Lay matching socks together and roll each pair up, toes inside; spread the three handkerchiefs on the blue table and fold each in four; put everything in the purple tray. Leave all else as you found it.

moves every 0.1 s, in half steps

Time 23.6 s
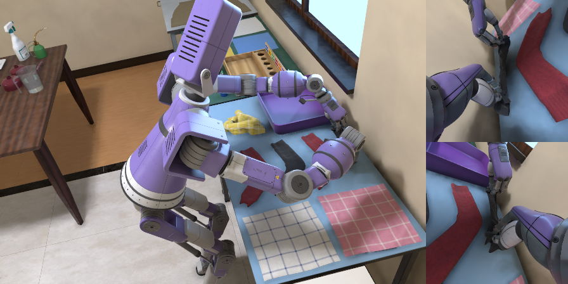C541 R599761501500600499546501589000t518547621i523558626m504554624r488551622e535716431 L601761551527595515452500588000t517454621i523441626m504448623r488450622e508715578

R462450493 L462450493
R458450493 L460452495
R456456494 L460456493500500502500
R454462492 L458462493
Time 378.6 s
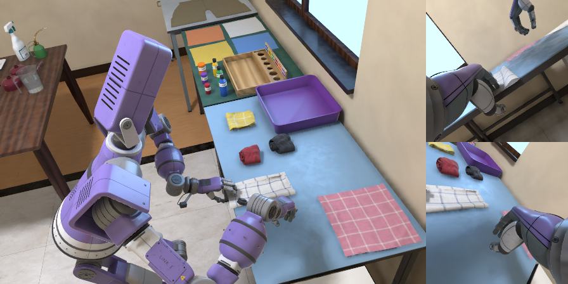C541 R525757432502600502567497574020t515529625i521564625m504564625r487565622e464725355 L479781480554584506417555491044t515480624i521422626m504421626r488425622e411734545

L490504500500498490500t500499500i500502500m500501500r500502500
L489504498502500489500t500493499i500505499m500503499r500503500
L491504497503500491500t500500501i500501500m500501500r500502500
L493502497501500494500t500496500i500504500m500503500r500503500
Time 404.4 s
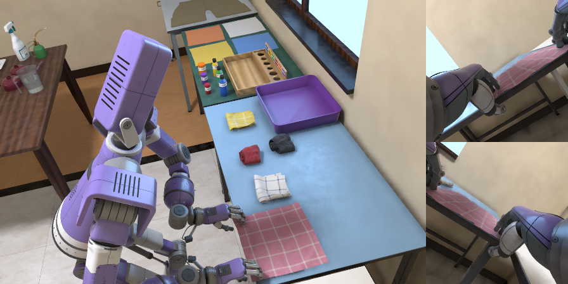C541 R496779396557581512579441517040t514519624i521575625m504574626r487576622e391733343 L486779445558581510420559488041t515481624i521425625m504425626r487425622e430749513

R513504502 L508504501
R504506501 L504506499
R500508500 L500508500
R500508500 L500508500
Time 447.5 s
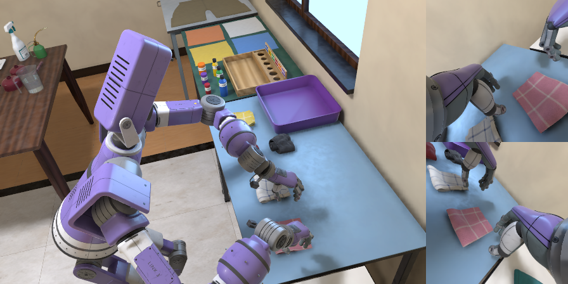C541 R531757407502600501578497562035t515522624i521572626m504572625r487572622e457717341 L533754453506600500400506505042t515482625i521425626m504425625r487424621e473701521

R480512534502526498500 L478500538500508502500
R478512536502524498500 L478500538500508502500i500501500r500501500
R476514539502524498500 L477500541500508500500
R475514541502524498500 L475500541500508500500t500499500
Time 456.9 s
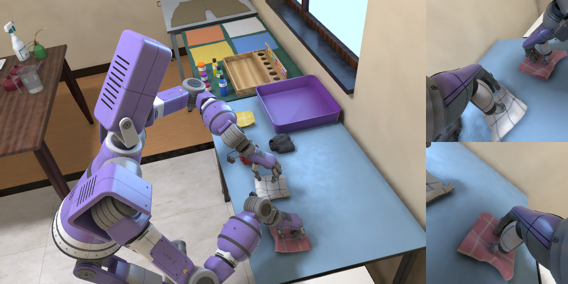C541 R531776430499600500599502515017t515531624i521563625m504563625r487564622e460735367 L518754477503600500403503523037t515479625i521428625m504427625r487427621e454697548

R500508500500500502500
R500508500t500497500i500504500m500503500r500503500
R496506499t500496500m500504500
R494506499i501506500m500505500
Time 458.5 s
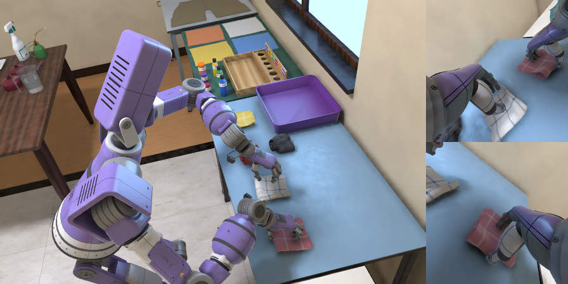C541 R527776429500600500599500515069t515505624i521590625m503588624r487583622e457737365 L518754477503600500403503523037t515479625i521428625m504427625r487427621e454697548

R494504499t500506501i500496501m500500501r500499500
R496504499t500510500i500492501m501495501
Rt501514499i500491500m501492500
Rt501514499i500491500m501492500r500498500
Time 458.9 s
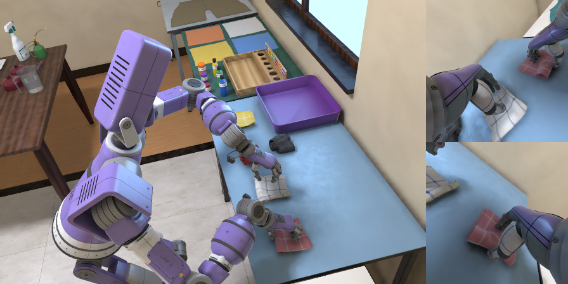C541 R526776429500600500599500515052t515517624i521583625m504585625r487582622e457737365 L518754477503600500403503523037t515479625i521428625m504427625r487427621e454697548

Rt500509499i500493500m500493500r500496500
Rt500503500i500494500m500494500r500494500
Rm500495500r500493500
Rt500498501
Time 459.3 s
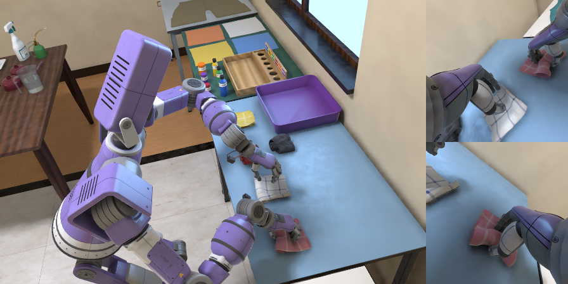C541 R526776429500600500599500515042t516521624i521579625m504579625r487576622e457737365 L518754477503600500403503523037t515479625i521428625m504427625r487427621e454697548

Rm500497500r500496500
Rr500497500
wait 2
Rt500499500m500499501r500499500
R500500500500500500500i500498500
R502500500t500496500i500501500m500502501r500504500
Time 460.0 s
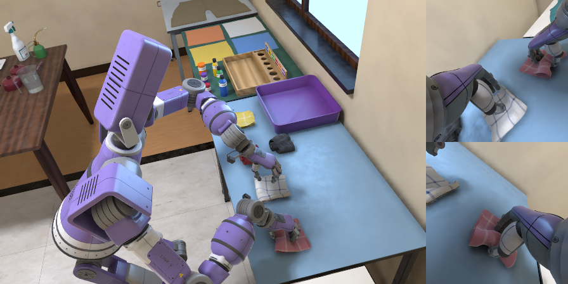C541 R526776429501600500599499515043t515519625i521577625m504576625r487571622e457737365 L518754477503600500403503523037t515479625i521428625m504427625r487427621e454697548

R504496499498500502500t500495500m500503500r500508500
R504488501t500493500i500505500m500506500r500511500
R504478501500500500500t500497500i500502500m500504500r500506500
R504472501t500496500i500503500m500504500r500505500
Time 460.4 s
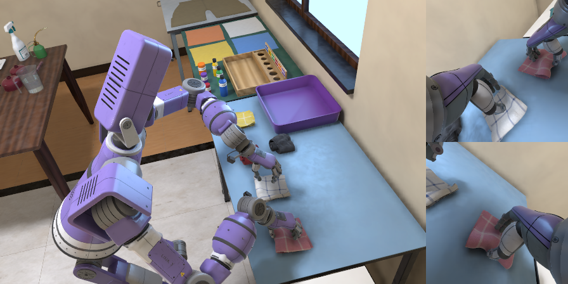C541 R527773429500600500599500515053t515513625i521581625m504581625r487581622e458736365 L518754477503600500403503523037t515479625i521428625m504427625r487427621e454697548

R502470500i500502500r500503500
R502472500
R500474500r500501500 L500500500
R500476500
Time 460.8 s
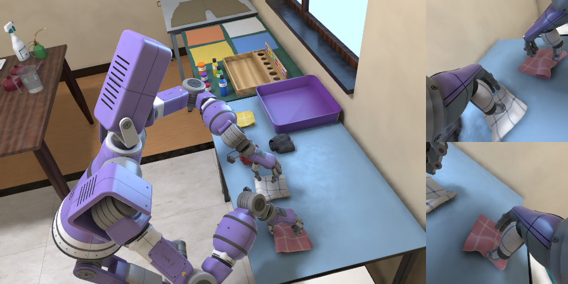C541 R527767429500600500599500515057t515511625i521583625m504583625r487584622e460735365 L518754477503600500403503523037t515479625i521428625m504427625r487427621e454697548

R496482501499500504500t500502500i500499500r500498500
R490484500498500511500t500507500i500496500m500498500
R482484501498500513500t500504500m500496500r500496500
R478488500498500513500t500506500i500496500m500497500
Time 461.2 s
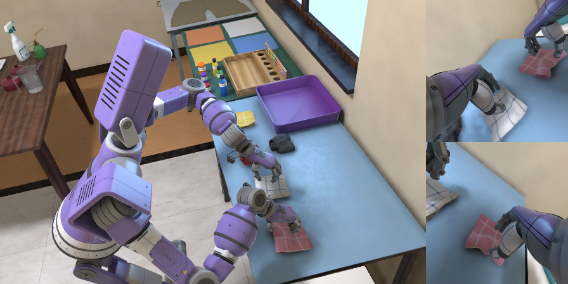C541 R524764429494600499599506515050t515515625i521579625m504581625r487581622e461734366 L518754477503600500403503523037t515479625i521428625m504427625r487427621e454697548

R475492498500500510500t499500500i500499500m500499500r500499500
R481494497499500508500t500501500i500499500m500499500r500499500
R487498498t500498500r500499500
Rt500499500
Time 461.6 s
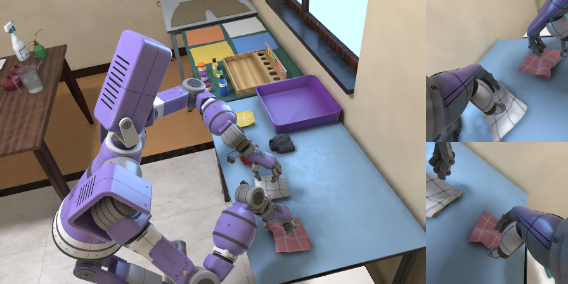C541 R521762429489599498598511515048t515516625i521578625m504580625r487580622e462733365 L518754477503600500403503523037t515479625i521428625m504427625r487427621e454697548

Rm500499500
R500500500
hold
R498504500500500502500t500502500i500499500r500498500
R496512501499500504500t500506500i500497500m500498500
R494522501499500506500t500501500i500499500m500499500r500498500
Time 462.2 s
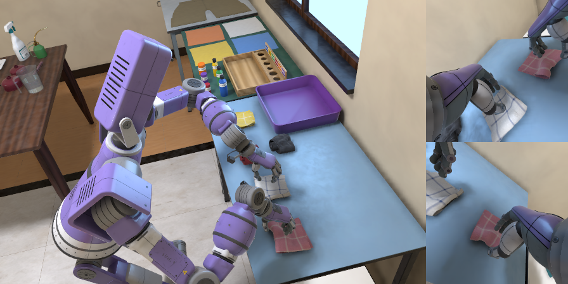C541 R520764429487599498598513515044t515518625i521577625m504578625r487578622e461734366 L518754477503600500403503523037t515479625i521428625m504427625r487427621e454697548

R492526501499500506500t500505500i500497500m500498500
R492524499499500504500t500499500i500499500m500498500r500499500
R494520499r500499500
R494518499t500499500r500498500
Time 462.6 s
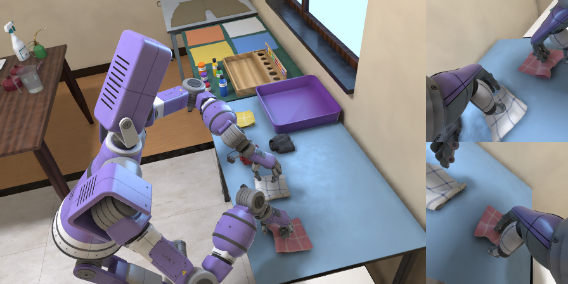C541 R518769429484599497598516515042t515518625i521575625m504576625r487577622e460735366 L518754477503600500403503523037t515479625i521428625m504427625r487427621e454697548

R494516499r500499500
R494516499i500499500m500499500r500499500
R496512499
R496510499t500501500r500499500
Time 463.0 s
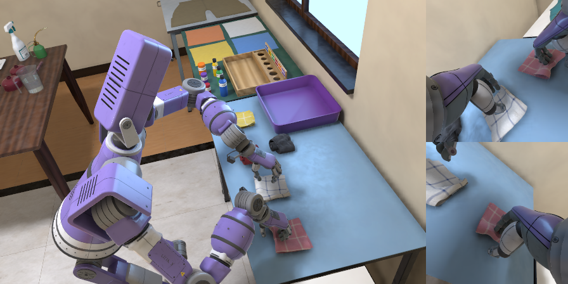C541 R517772429484599497598516515041t515518625i521575625m504575625r487576622e458736366 L518754477503600500403503523037t515479625i521428625m504427625r487427621e454697548

R496510499
R496510499m500499500
R496508499
R496506501
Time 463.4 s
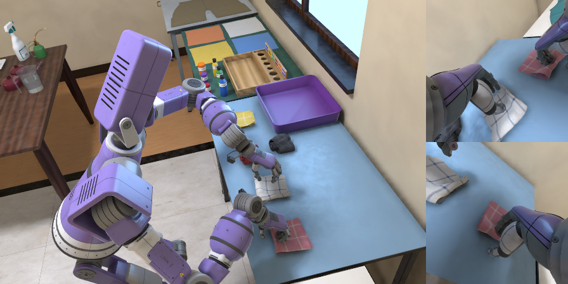C541 R516774428484599497598516515040t515519625i521574625m504574625r487575622e457737365 L518754477503600500403503523037t515479625i521428625m504427625r487427621e454697548

R498504500
hold
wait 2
R500502500
R500504500
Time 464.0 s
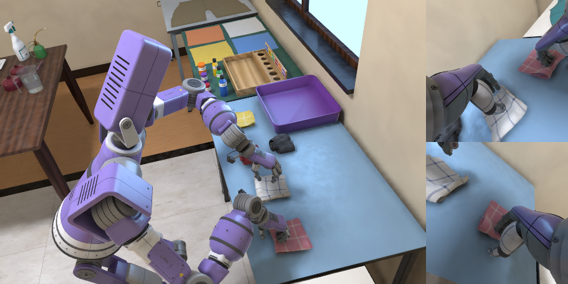C541 R516774428485599497598516515040t515519625i521574625m504574625r487575622e457737365 L518754477503600500403503523037t515479625i521428625m504427625r487427621e454697548

R500508500
R500508500
R500506500500500502500
hold
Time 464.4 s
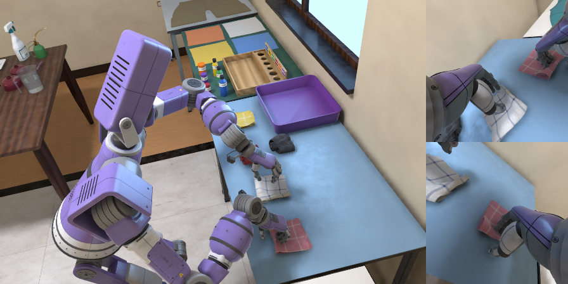C541 R516775428485599497598516515040t515519625i521574625m504574625r487575622e457737365 L518754477503600500403503523037t515479625i521428625m504427625r487427621e454697548

Rm499501500
hold
Rm499501501
Rm500501501
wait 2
R498506500
R498510500
hold
R498508500
R496506499500498502500
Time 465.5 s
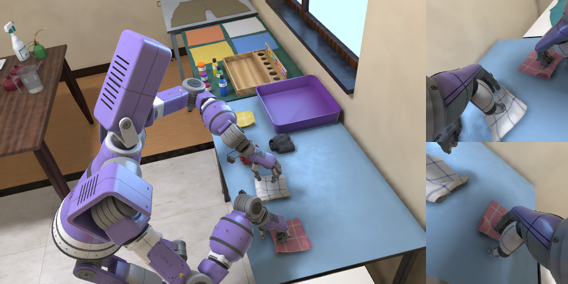C541 R517775428485599498598515515039t515519625i521574625m504574625r487575622e457737365 L518754477503600500403503523037t515479625i521428625m504427625r487427621e454697548

R491506497
R485506497500496502500m501502501
R477506496i501500501
R470506493
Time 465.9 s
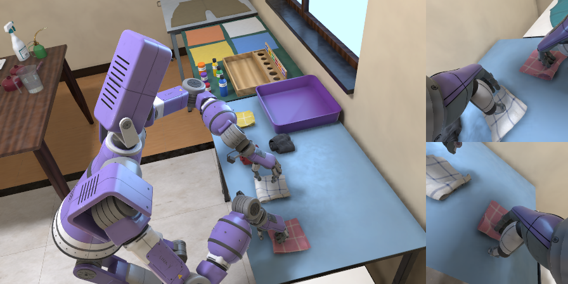C541 R514775428485599498597515517040t515519625i521574625m504574625r487575622e455737364 L518754477503600500403503523037t515479625i521428625m504427625r487427621e454697548

R466506492
R464506492
R462506493
R464506492m499500500
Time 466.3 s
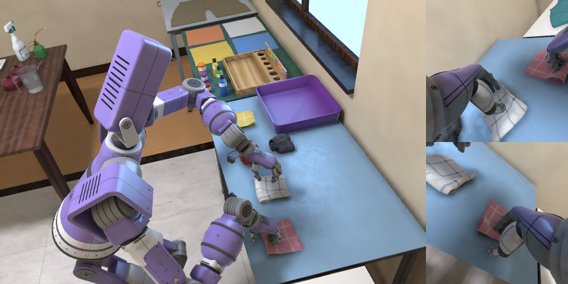C541 R508775427485599498597515517040t515519625i522574626m505575626r487575622e452738360 L518754477503600500403503523037t515479625i521428625m504427625r487427621e454697548

R464506492
R464506492i499499500
R464506492
R464506490i499500499
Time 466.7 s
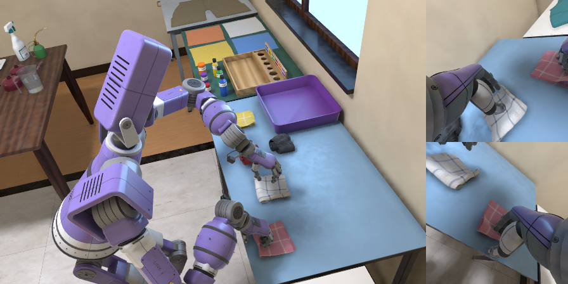C541 R501775425485599498597515517040t515519625i521574626m504575626r487575622e448739357 L518754477503600500403503523037t515479625i521428625m504427625r487427621e454697548

R464506492i500500499
R464506492
R464504492
R466504492
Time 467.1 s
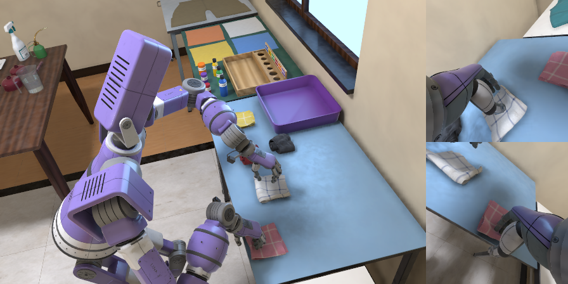C541 R494775424485599498597515517040t515519625i521574625m504574625r487575622e443739355 L518754477503600500403503523037t515479625i521428625m504427625r487427621e454697548

R466506492
R470506493
R477506494
R483504497m501500500
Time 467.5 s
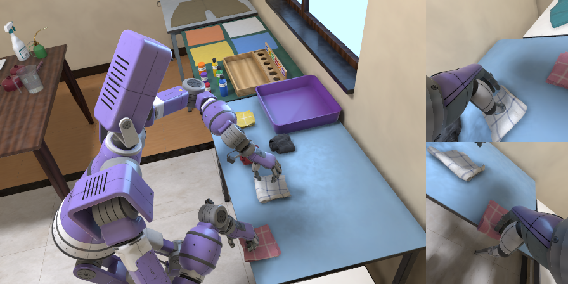C541 R489775423485599498597515517040t515519625i521574625m504574625r487575622e440739352 L518754477503600500403503523037t515479625i521428625m504427625r487427621e454697548

hold
hold
Ri500500501
hold
R500498500500500498500t500498500i500503501m500503501r500502500
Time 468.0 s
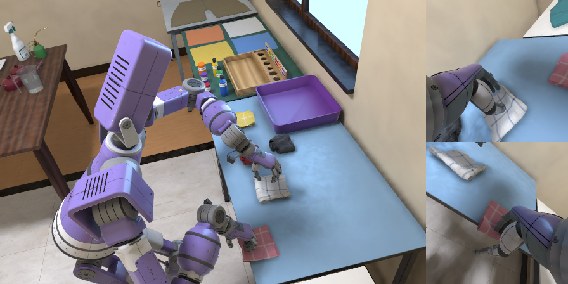C541 R488775422485599498597515517039t515519625i521573625m505574625r487575622e440739352 L518754477503600500403503523037t515479625i521428625m504427625r487427621e454697548

R498494498501500494500i500504500
R498494498502500487500i500504500
R497500496502502477500i500501500m499501500
R500504498505502469500t500499500r500501500
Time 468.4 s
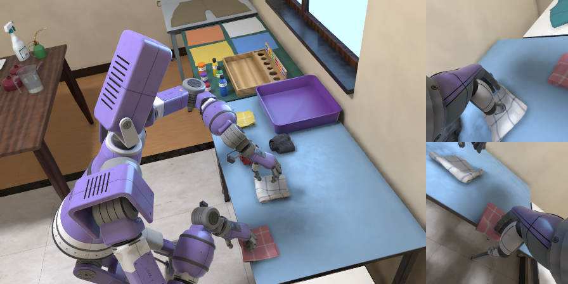C541 R488774422497600499599503516044t515517625i521577626m504577626r487577622e437739350 L518754477503600500403503523037t515479625i521428625m504427625r487427621e454697548

R498508498506500466500
R497508496506500466500
R497510496504500467500
R498510498504500467500
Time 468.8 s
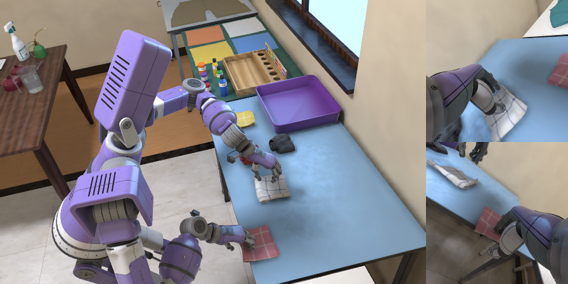C541 R488775422517598503597482516045t515517625i521577626m504577626r487577622e427739346 L518754477503600500403503523037t515479625i521428625m504427625r487427621e454697548

R500510498504500467500
R500510500506500466500e462496491
R500510500507500468500e466498494
R498512500505500469500
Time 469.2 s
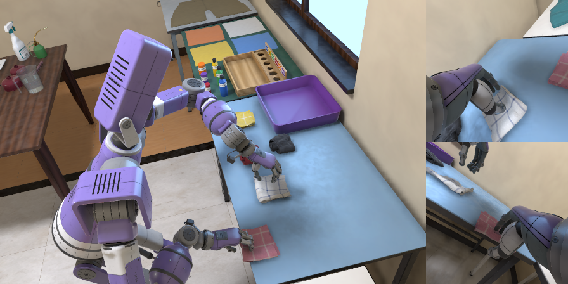C541 R489777422542590507589457515045t515517625i521577626m504577626r487577622e419739344 L518754477503600500403503523037t515479625i521428625m504427625r487427621e454697548

R498512498505500469500
R498510500505500469500
R500512500504500467500
R500512500503500471500
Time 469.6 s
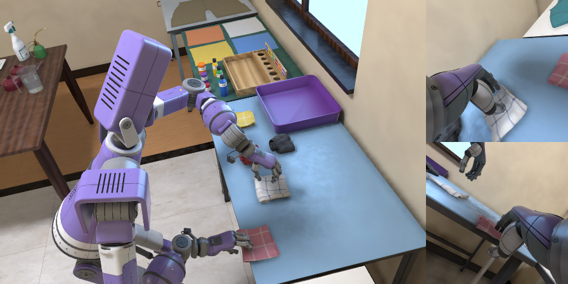C541 R490779422561578510577438513045t515517625i521577626m504577626r487577622e412740346 L518754477503600500403503523037t515479625i521428625m504427625r487427621e454697548

R500510500503498481500
R500508500502498489500t500501500i500499500m500499500r500499500
R502510500503500491500
R500508500
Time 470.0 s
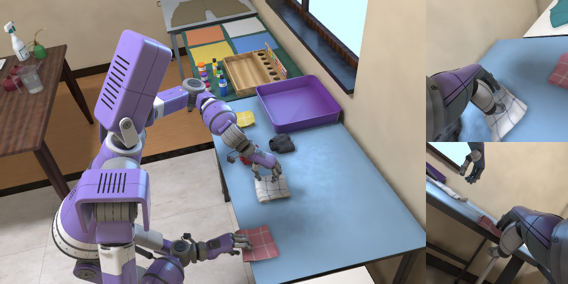C541 R490781422568573512572431512044t515518625i521576626m504576626r487577622e410741347 L518754477503600500403503523037t515479625i521428625m504427625r487427621e454697548

R500506500
hold
Ri500500499m501500499
R500502500500500500500
hold
